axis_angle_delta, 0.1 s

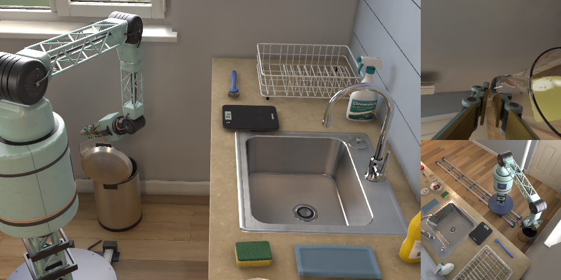R 413 641 542, -44 77 -46, 19 -42 -89, 9. Base. Camera -207 -1402 1954, 46 68 -58, 84 -55 2

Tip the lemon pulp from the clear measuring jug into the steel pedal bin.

position: 1.3 -0.7 0.6; rotation: 0.57 0.81 -0.17 5.9; gripper: 0.0
base: 0.0 0.0 0.0
